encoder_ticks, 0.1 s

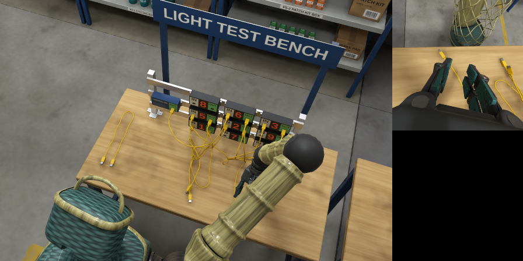R joints 129 38 -3 107 -25 -49 27, 538 -440 963, -41 25 -88, 53 85 -1, 36. Torso joints 814. Base. Camera -192 -264 2591, 54 4 -84, 11 -99 3
3515,2476,2016,3261,1765,1493,2352,36,814,0,0,2048

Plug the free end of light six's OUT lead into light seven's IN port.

3416,2450,2063,3203,1716,1357,2227,36,814,0,0,2048
